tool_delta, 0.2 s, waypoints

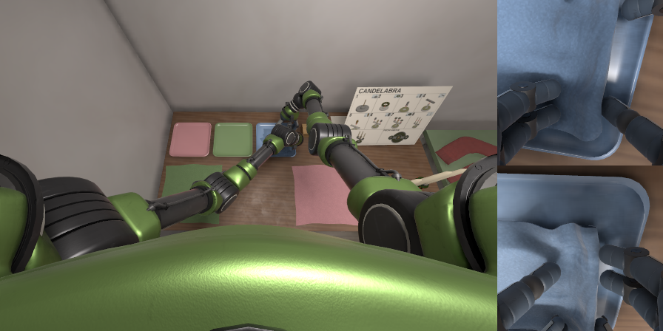R 200 847 529, 1 98 -22, 99 1 11, 31, tips 0 -25 146, 12 23 147, -12 23 147. L 202 847 438, -1 97 25, 99 -2 11, 30, tips 0 24 145, 12 -24 146, -12 -23 146. Base. Head 0 69. Camera 882, 0 93 36, 100 0 0

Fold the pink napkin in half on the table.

R500503500501501500499t500501500i500501500m500501500 L500503500500500500491t500493498i500505499m500505499 B500501500 E498499
